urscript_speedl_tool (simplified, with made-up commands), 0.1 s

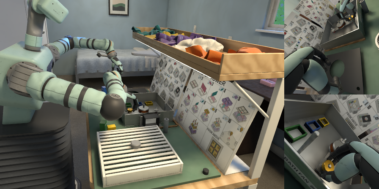R -45 472 962, -1 100 -1, 93 1 36, 24, tips 13 21 104, 18 59 105, 3 58 105. L -146 375 1271, 1 100 0, -82 0 57, 19, tips 14 -17 90, 14 -61 92, 5 -36 62. Base. Camera 521, 2 37 93, 100 -4 0

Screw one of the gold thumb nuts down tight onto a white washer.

right: speedl(in_tool([0.003, 0.005, 0.003, -0.06, 0.02, -2.04]), a=5)
right: rq_move(160)
right: set_thumb([-0.001, -0.024, 0.000])
right: set_index([0.000, 0.021, -0.001])
right: set_middle([0.000, 0.023, 0.000])
left: speedl(in_tool([0.000, 0.000, 0.000, 0.00, 0.00, 0.00]), a=5)
left: rq_move(194)
left: set_thumb([0.000, 0.000, 0.000])
left: set_index([0.000, 0.000, 0.000])
left: set_middle([0.000, 0.000, 0.000])
set_base([0.000, 0.000, 0.00])
